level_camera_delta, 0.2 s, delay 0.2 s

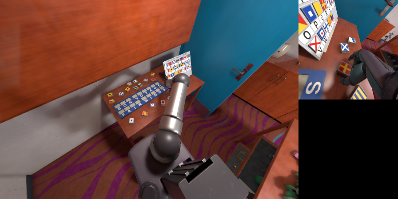R 273 867 756, -5 98 17, 96 0 29, 46, tips 15 6 125, 15 89 125, 6 44 74, -10 40 66, -21 39 59. Base. Camera 900, 0 81 59, 100 0 0

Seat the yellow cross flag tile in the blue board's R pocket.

R500484500500500500499t500501500i500499500m500500500r500500500l500500500 B500500500
